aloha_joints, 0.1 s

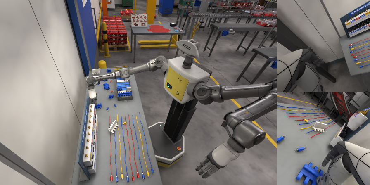R joints 44 44 -17 60 84 -88 -73, 695 -411 67, 0 0 -100, 20 98 0, 17, tips 15 27 134, 17 74 136, 7 47 80, -11 43 71. L joints 49 140 -54 132 114 -36 15, 405 539 403, 0 0 -100, -100 0 0, 104, tips 9 10 133, 25 -112 135, 6 -113 135, -11 -113 131. Torso joints 818. Base. Camera 843 563 1066, -41 -61 -68, -86 51 5
[0.849, 2.446, -0.946, 2.306, 1.983, -0.620, 0.264, 1.00, 0.009, 0.010, 0.133, 0.025, -0.112, 0.135, 0.006, -0.113, 0.135, -0.011, -0.113, 0.131, 0.761, 0.764, -0.297, 1.044, 1.474, -1.542, -1.280, 0.17, 0.015, 0.027, 0.134, 0.017, 0.074, 0.136, 0.007, 0.047, 0.080, -0.011, 0.043, 0.071, 0.818, 0.000, 0.000, 0.000]

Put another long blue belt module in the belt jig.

[0.849, 2.444, -0.946, 2.305, 1.983, -0.621, 0.264, 1.00, 0.009, 0.010, 0.133, 0.025, -0.112, 0.135, 0.006, -0.113, 0.135, -0.011, -0.113, 0.131, 0.760, 0.757, -0.303, 1.032, 1.464, -1.529, -1.293, 0.16, 0.015, 0.027, 0.134, 0.016, 0.074, 0.136, 0.006, 0.047, 0.080, -0.011, 0.044, 0.070, 0.818, 0.000, 0.000, 0.000]
